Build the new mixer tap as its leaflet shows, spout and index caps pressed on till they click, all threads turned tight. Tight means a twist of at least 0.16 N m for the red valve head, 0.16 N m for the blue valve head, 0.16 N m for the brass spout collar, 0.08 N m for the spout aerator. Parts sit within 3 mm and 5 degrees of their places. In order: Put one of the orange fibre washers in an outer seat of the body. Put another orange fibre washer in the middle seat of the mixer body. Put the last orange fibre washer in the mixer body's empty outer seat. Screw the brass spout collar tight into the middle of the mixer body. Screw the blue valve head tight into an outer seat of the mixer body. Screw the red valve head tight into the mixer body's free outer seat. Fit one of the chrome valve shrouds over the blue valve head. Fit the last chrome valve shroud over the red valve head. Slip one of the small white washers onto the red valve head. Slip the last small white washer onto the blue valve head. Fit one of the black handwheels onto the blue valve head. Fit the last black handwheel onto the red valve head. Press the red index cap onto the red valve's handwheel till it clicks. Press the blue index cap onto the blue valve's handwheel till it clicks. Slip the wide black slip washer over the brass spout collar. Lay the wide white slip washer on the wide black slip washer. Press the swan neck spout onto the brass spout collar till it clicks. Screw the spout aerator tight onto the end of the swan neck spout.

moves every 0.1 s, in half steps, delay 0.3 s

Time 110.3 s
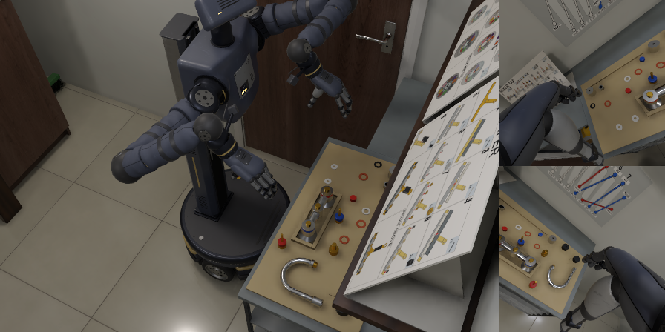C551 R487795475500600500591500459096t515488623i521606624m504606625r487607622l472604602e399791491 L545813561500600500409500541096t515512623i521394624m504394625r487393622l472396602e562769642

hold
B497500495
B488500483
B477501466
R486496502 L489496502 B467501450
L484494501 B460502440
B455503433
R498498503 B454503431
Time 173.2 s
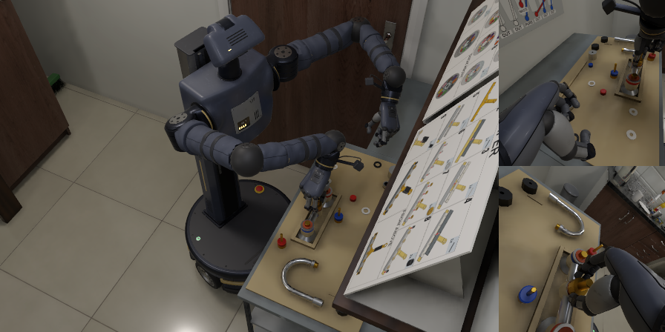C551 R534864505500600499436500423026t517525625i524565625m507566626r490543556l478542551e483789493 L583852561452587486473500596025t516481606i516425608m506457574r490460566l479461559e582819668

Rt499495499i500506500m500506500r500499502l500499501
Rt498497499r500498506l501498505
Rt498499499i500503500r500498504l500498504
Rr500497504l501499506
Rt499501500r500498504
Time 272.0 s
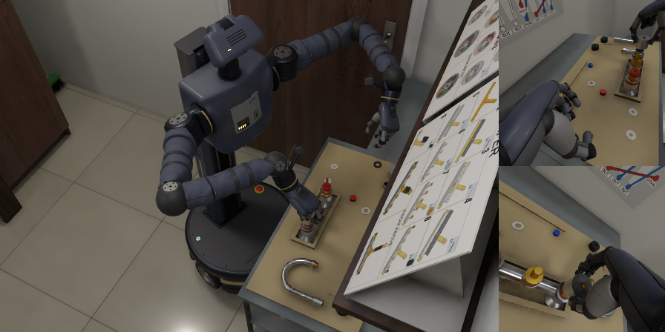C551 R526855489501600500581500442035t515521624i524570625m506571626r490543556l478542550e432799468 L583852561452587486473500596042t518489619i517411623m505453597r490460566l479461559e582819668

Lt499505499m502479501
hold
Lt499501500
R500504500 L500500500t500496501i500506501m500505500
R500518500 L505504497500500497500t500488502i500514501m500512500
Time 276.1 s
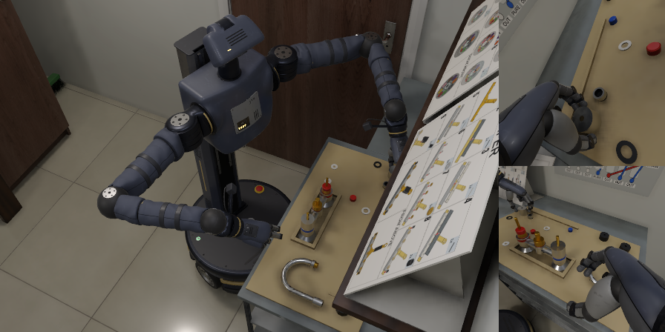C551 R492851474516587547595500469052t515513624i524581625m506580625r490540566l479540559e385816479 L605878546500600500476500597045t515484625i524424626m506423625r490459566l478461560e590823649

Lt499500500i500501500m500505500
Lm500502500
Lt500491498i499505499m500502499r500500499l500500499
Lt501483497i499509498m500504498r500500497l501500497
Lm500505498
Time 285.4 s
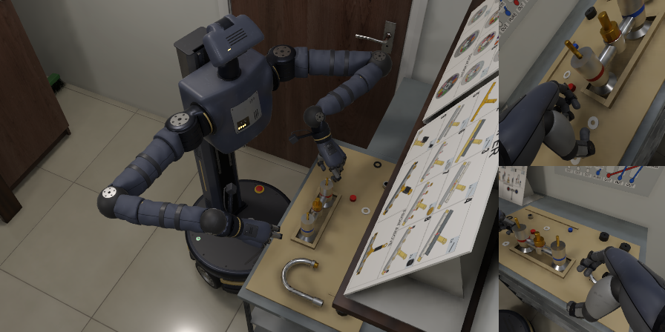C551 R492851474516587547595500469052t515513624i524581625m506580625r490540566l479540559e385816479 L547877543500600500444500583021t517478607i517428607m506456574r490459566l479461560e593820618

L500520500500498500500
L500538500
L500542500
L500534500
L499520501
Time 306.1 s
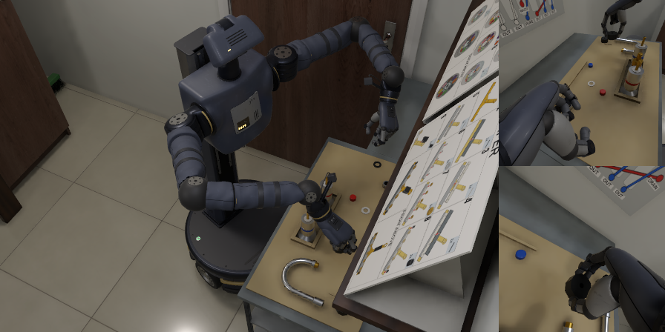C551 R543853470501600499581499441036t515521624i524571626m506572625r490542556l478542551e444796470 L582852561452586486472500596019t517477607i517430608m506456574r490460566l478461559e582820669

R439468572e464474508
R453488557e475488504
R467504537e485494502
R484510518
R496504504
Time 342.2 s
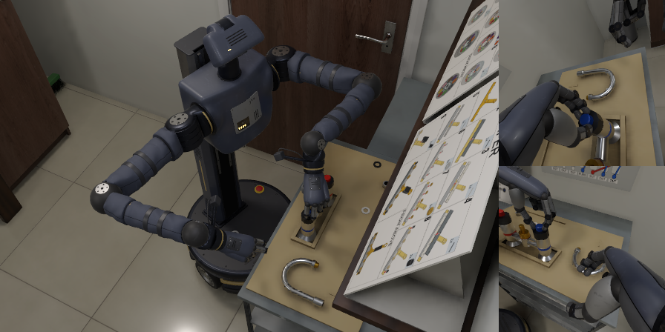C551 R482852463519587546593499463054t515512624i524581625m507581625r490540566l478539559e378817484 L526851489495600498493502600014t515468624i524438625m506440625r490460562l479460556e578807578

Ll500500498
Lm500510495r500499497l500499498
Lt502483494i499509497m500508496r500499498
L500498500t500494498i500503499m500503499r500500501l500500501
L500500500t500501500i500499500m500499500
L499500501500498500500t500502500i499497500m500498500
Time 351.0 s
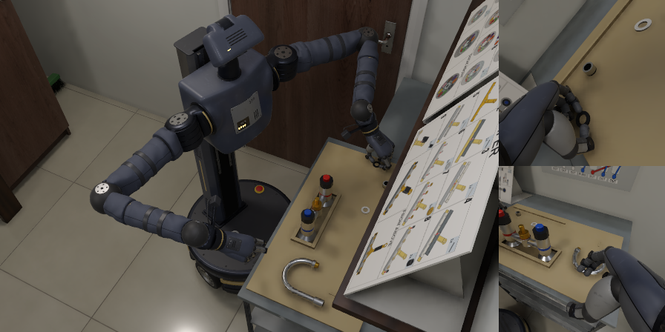C551 R481852463519587546593499463054t515512624i524581625m507581625r490540566l478539559e378817484 L592885560501600500430500572011t518473607i518436608m506457574r490460566l479461560e588823657

Lt500494498m500500497
L500494500m500500497r500500497l501499497
L501490499m500500497r500500497
L501490499t500495497m500500497l500500498
Lm500500497r500500497l500500498
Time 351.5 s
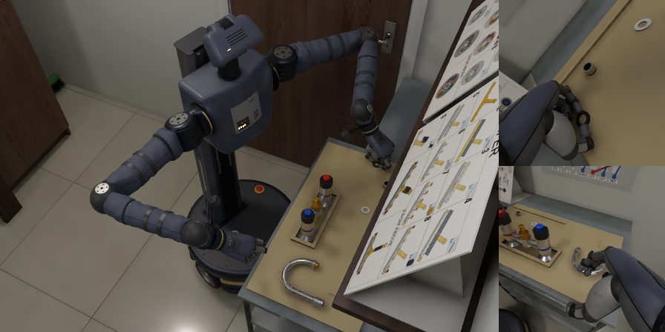C551 R481852463519587546593499463054t515512624i524581625m507581625r490540566l478539559e378817484 L592885560500600500430500572011t517472607i518436608m506457571r490460563l479461557e588823657

hold
Lm500500497r500500497l500499498
L500496500
L496476496m500500497r499499498l500499498
L488452489500502500500
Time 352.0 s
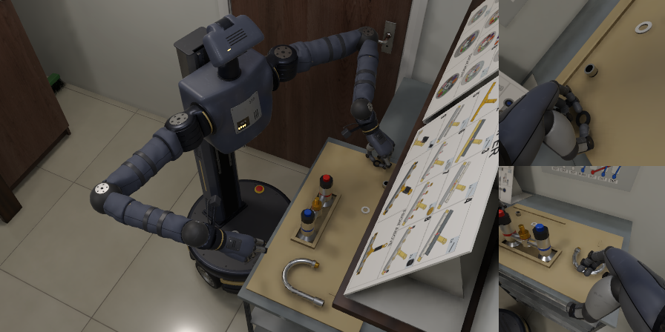C551 R481852463519587546593499463054t515512624i524581625m507581625r490540566l478539559e378817484 L592884560501600500430500572011t518472607i518436608m506457567r491460559l479460554e588822657

L470432474500504500500
Re501500501 L453424456500504500500m500499499r500499499l500499499e517472451
L441428443500504500500e521468425
L434436436500506500500e520470414
L428444434500506500500m500499499r500498499e515470401
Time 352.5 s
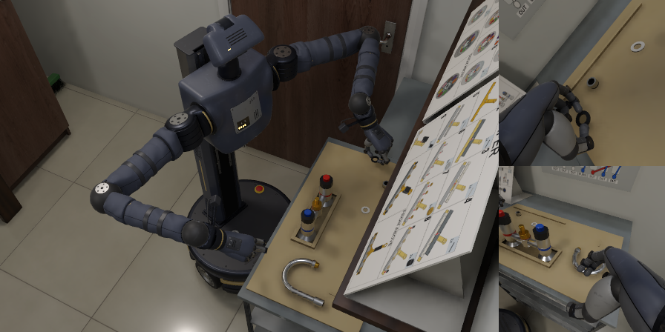C551 R481852463519587546593499463054t515512624i524581625m507581625r490540566l478539559e378817484 L586871554500600500432500573011t518472607i518436608m506456564r490459557l478459552e590818651

L426450432500506500500e509468396
L425456431500508500500e500468394
L423458427500508500500e495468394
L422464426500506500500e484470388
L422472426500506500500e478474392
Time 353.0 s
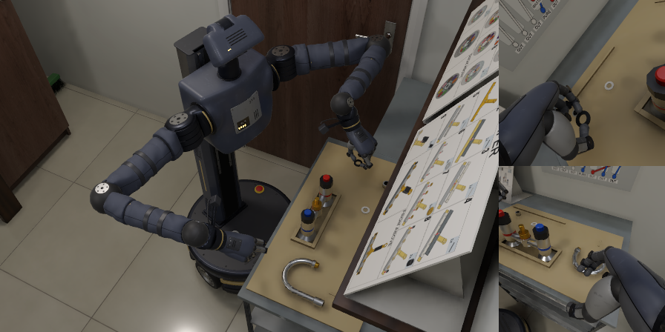C551 R481852463519587546593499463054t515512624i524581625m507581625r490540566l478539559e378817484 L567856536501600500436501577012t518472607i518436608m506455562r490457556l478458551e593810625

L420480424499508501500e468478394
L419488426499508501500
L423504430500506500500
L435522437500506500500
L456536459
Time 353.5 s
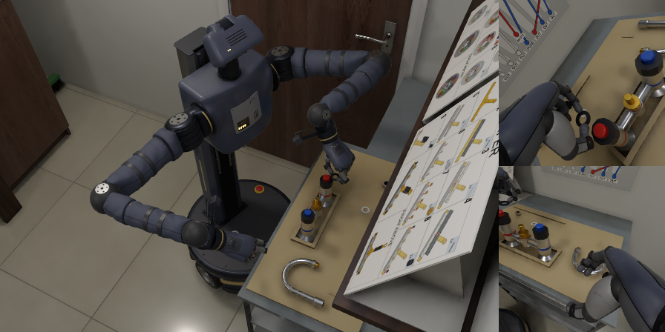C551 R481852463519587546593499463054t515512624i524581625m507581625r490540566l478539559e378817484 L545849516500600500441500581012t518472607i518436608m506455562r490457556l478458551e586803595

L478540480
L494526495
L500510500
hold
hold
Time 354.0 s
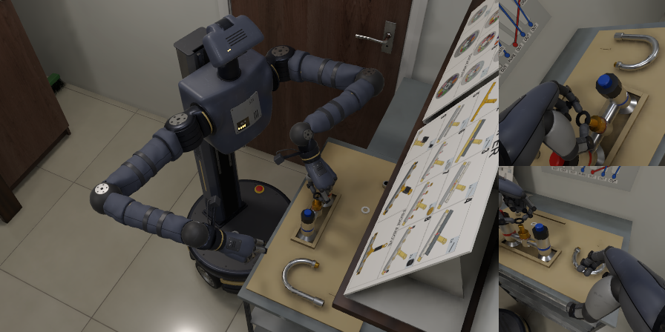C551 R482852463519587546593499463054t515512624i524581625m507581625r490540566l478539559e378817484 L535856506500600500444500583012t518472607i518436608m506455562r490457556l478458551e580807582

L499504501
L499510501
L499516501
L500518500
L500522500e501502501
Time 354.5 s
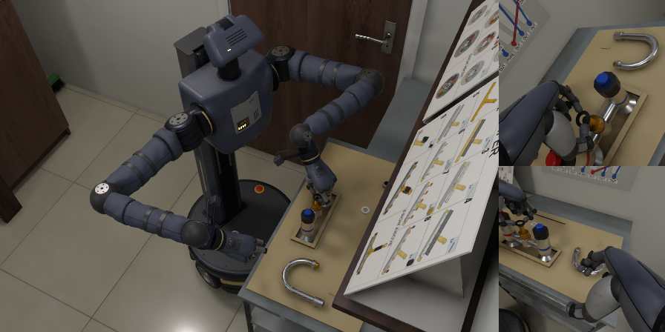C551 R481852463519587546593499463054t515512624i524581625m507581625r490540566l478539559e378817484 L534858506500600500444500583012t518472607i518436608m506455562r490457556l478458551e580808582

L500526500e501504501
L500524500e501512499
L500516500
L500508500
hold
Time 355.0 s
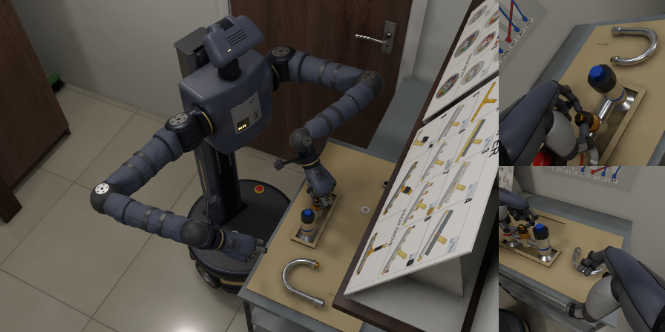C551 R481852463519587546593499463054t515512624i524581625m507581625r490540566l478539559e378817484 L534863506500600500444500583012t518472607i518436608m506455562r490457556l478458551e580810582

hold
Lt500497498i500505497
Lt500499499i500502499
Lt500501500i500499500
L501498501500498500500t499503500i500498500
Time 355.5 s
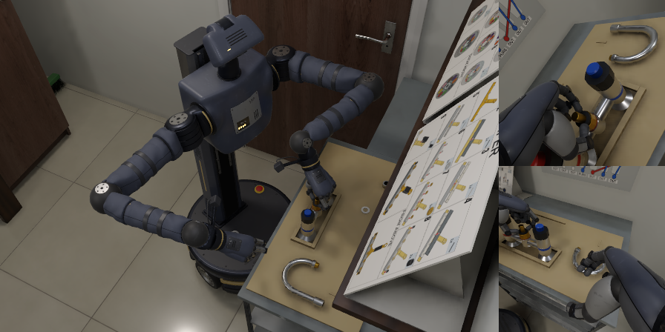C551 R481852463519587546593499463054t515512624i524581625m507581625r490540566l478539559e378817484 L534864506500600500444500583012t518472607i518436608m506455562r490457556l478458551e580811581

Lt499504501i500496500
L500494500500498500500t499504500i499495500m500501503r500502502l500501502
L500472500t499506500i499493500m500502507r500501504
L507444501t500504499m500501508r500502507l501502506
L531424504m500501507l500501503
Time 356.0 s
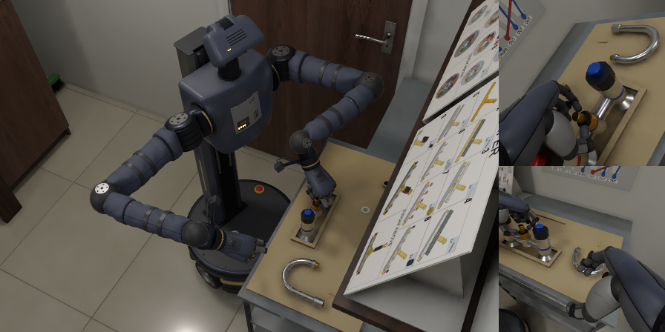C551 R481852463519587546593499463054t515512624i524581625m507581625r490540566l478539559e378817484 L535864506500600500443500582017t517476607i517432608m506455563r490457556l478458551e580810581

L561424509m500500505r500500504
L594460511500502500500m500500504r500500502l500500502e532486566
L614506513r500500502e536512571
L614546513500502500500r500501503e536534571
L604570509500502500500r500500502l500500502
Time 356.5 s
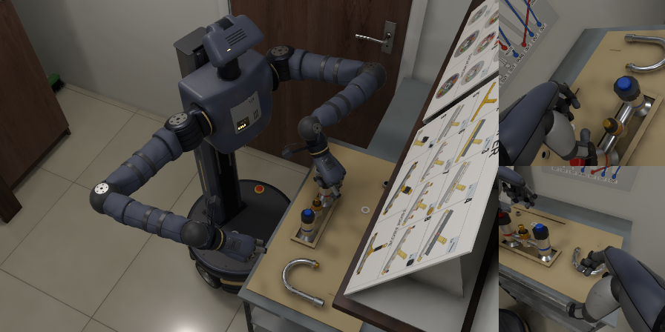C551 R481852463519587546593499463054t515512624i524581625m507581625r490540566l478539559e378817484 L547848507501600500443500582023t517480606i517427608m506457573r490459563l478460556e584804591

L587586507500502500500r500501501
L568592507
L544586507499502499500l501501501
L523570504
L509540502e500514500
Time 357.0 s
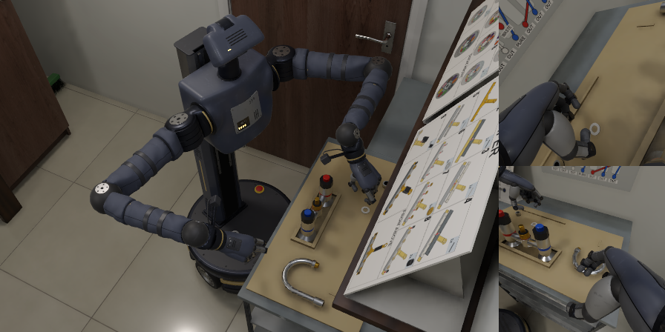C551 R481852463519587546593499463054t515512624i524581625m507581625r490540566l478539559e378817484 L573867510500600500444500583023t517480606i517427608m506457574r490460566l478460559e591816605

hold
L499498499
hold
L500502500
L499520504501498501500
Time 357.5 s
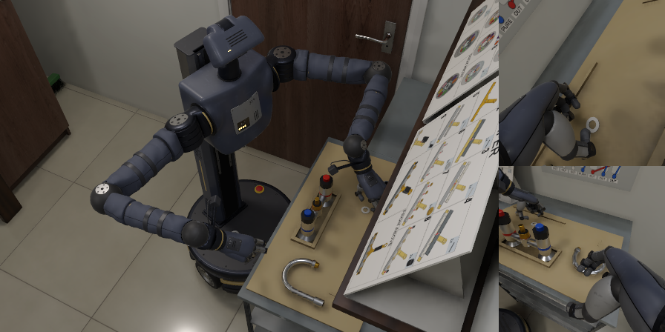C551 R481852463519587546593499463054t515512624i524581625m507581625r490540566l478539559e378817484 L576877510501600500445500583023t517480606i517427608m506457574r490460566l479461560e591820607

L496538507
L498542506
L500534503
L501520501
hold
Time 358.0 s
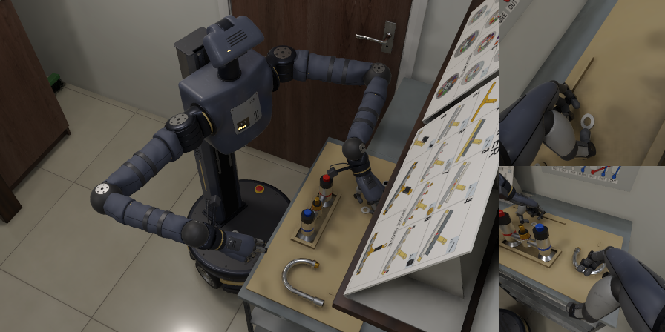C551 R481852463519587546593499463054t515512624i524581625m507581625r490540566l478539559e378817484 L575884511500600500444500583023t517480606i517427608m506457574r490460566l479461560e591824607

hold
Lt500496500i500504500
Lt500495500i500505500
hold
Lt500497500i500505500
Li500505500
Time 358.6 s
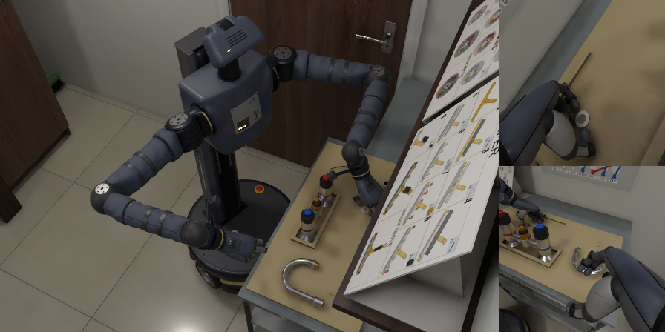C551 R481852463519587546593499463054t515512624i524581625m507581625r490540566l478539559e378817484 L576886511500600500444500583019t517477606i517429608m506457574r490460566l479461560e591825607

hold
Lt500498500i500505500
Lt501497500i501505500
hold
Lt500501500i500501500
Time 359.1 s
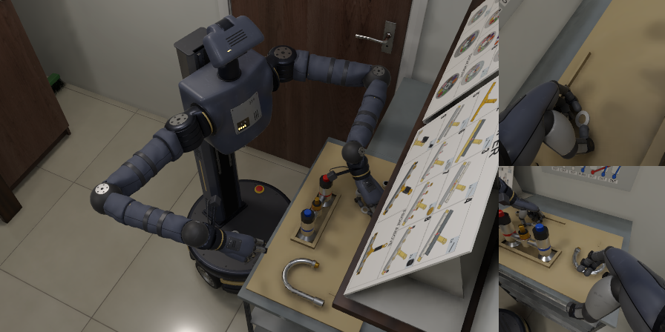C551 R481852463519587546593499463054t515512624i524581625m507581625r490540566l478539559e378817484 L576886511500600500444500583013t517474606i517435607m506457574r490460566l479461560e591825607

Lt500498499i500502499m500500499r500499499l500500499
Lt500495498i501505498m500500497r500500497l500500497
L500500500t500495498i501504498l501500497
L500494500i501505498m500500497r500500497
L500488500i501506497m500500497r500500497l501499497
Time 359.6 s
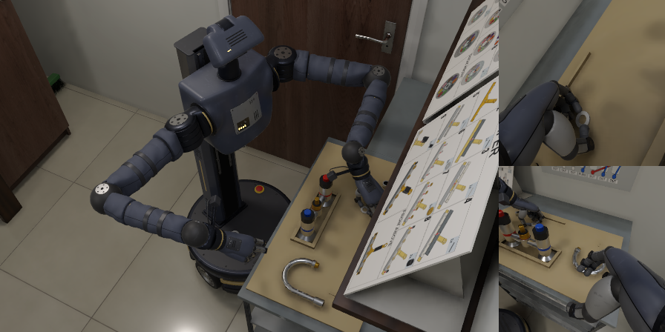C551 R481852463519587546593499463054t515512624i524581625m507581625r490540566l478539559e378817484 L576886511500600500444500583011t517473607i518436608m506457573r490460565l479461559e591825607

Lt500495497m500500497r500500497
L500496500
Lm500500497r500500497l500500498
hold
L500496500
